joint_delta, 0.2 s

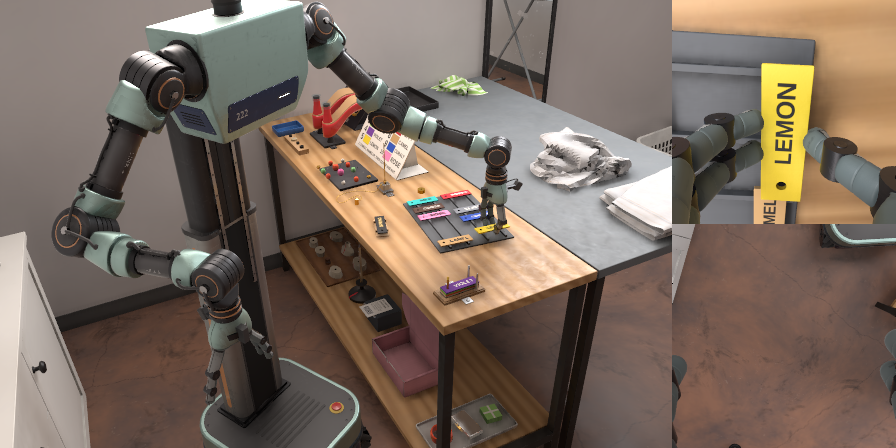R joints -15 39 112 38 -92 -76, 347 -384 146, 0 0 -100, 0 100 0, 126, tips 0 -75 146, 12 74 147, -12 74 147. L joints 20 30 50 29 -74 123, 471 514 47, 0 1 -100, 79 -61 0, 25, tips 0 21 145, 12 -21 147, -12 -21 146. Torso joints 892. Base. Camera 1056 -906 976, -55 66 -51, 79 60 -7

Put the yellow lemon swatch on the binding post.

R500501500501501500500t500500500i500500500m500500500 L411491677482487601485t500485495i500513496m500512496
